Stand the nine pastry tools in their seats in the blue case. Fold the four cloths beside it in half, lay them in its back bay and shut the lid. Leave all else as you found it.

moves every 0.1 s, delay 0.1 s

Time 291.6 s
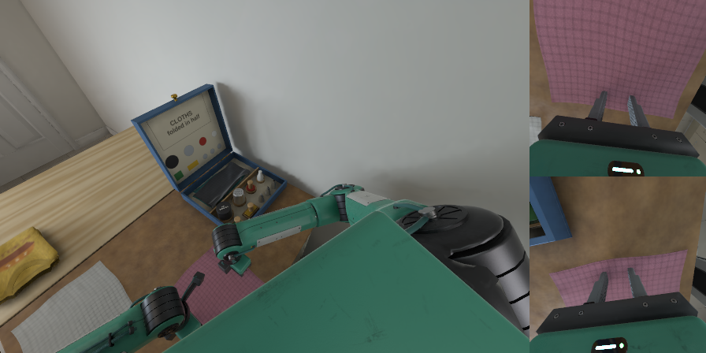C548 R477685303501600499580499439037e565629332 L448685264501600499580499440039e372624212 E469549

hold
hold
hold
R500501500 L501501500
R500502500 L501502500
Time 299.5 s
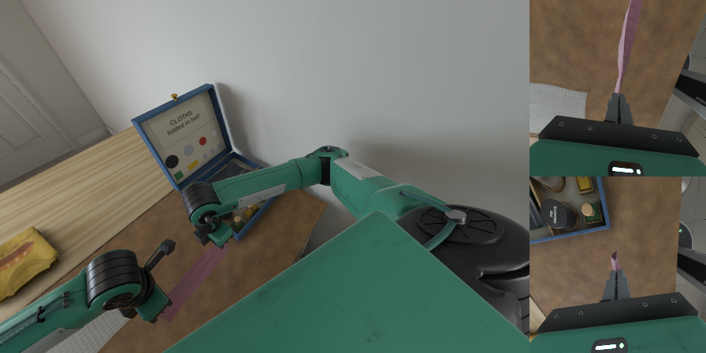C548 R465649311499600501580502440002e549607350 L436649273499600501580501439002e363610219 E469549

R477492516 L478492516
R477493516501500501500 L477493516501500501500
R478493516 L477494517501500502500
R478494516501500501500 L478494517
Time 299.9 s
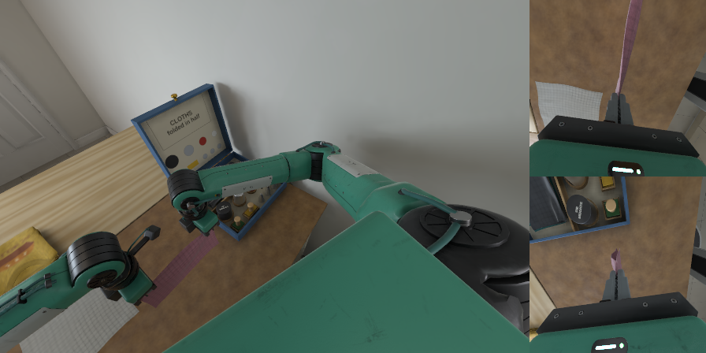C548 R455646318497600502580503440002e542604351 L426646280498600502579503439002e360605218 E469549

R478494517 L479494517
R478495517 L478496517
R478497517 L478497518
R478497518 L478497518
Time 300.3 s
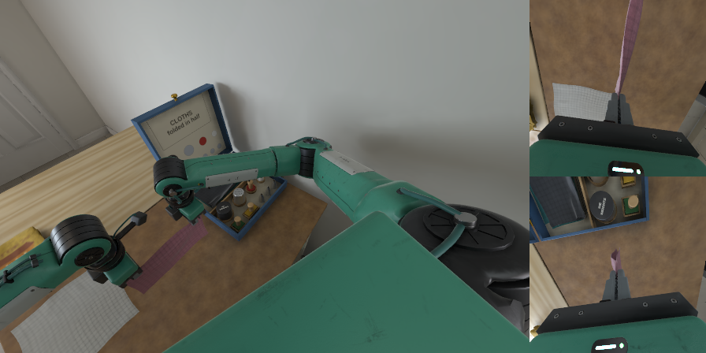C548 R444644327497600503580504440002e533600352 L414644289496600502579504439002e357600218 E469549

R478497518 L479497517e496491502
R478497517 L479497517
R479497517 L479497518
R481498518 L480497519
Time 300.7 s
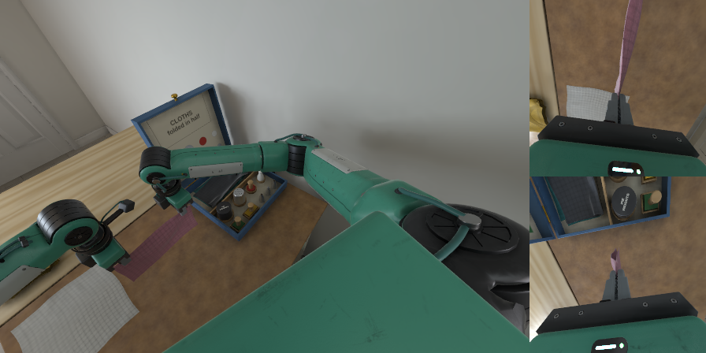C548 R435643334497600503580504440002e527598351 L406643296496600502579504439002e356597218 E469549

R484498519 L484497520
R491497522 L492498522
R499498524 L499498524501500501500
R505499525 L504498524
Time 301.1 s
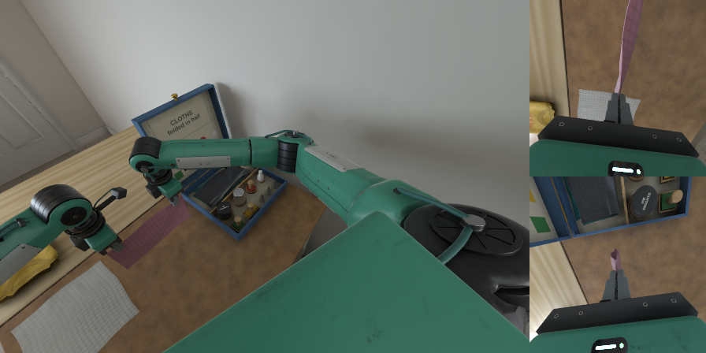C548 R428642343497600503580504440002e522595351 L399643305497600502579504439002e357596223 E469549

R507499523 L507499522
R506498518 L508499518
R505498514e503502500 L506499514
R504499510e502504499 L504499510
